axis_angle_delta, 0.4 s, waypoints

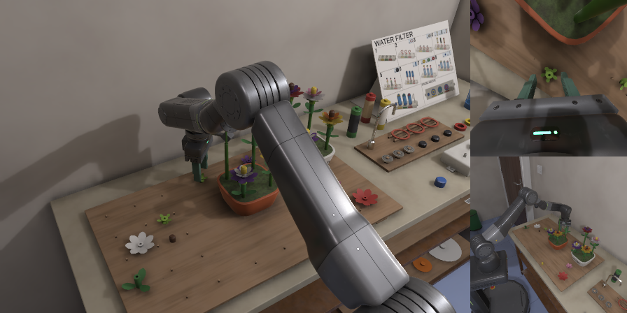R 709 229 52, 0 0 -100, -91 42 0, 50. Base. Camera -200 301 794, 78 -15 -60, -19 -98 0

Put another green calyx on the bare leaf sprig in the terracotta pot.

position: 0.0 0.0 -1.4; rotation: -0.11 0.11 -0.99 0.8; gripper: 3.8
base: 0.0 0.0 0.0
